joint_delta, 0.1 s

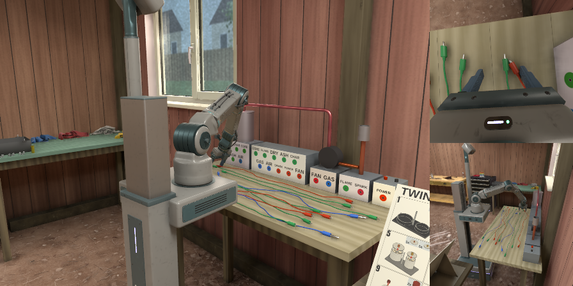R joints -10 64 29 80 4 27 -65, 598 389 20, 1 50 -86, 99 -12 -5, 82. Torso joints 568. Base. Camera -765 -891 522, 71 67 -19, 68 -73 -2

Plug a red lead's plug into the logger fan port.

R502488502492498517500460 B500500500
